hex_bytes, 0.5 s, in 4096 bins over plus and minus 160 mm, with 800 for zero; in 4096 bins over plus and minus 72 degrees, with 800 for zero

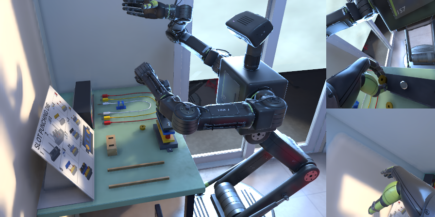R -116 251 1210, -72 -17 -67, -68 -2 73, 96, tips 15 -12 123, 21 106 124, 4 106 125, -13 107 122, -28 104 102. L 0 679 1135, -3 100 0, -65 -2 -76, 22, tips 15 -24 124, 24 -61 125, 7 -62 125, -10 -43 56, -22 -41 51. Camera 815, 0 52 85, 100 0 0

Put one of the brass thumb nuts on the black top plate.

8007FF8008008008000008008008008008008008008008008008008008008008008058017FF80D7FE88C6F78018D680E8027058128036FA80F8028198467FB81583C
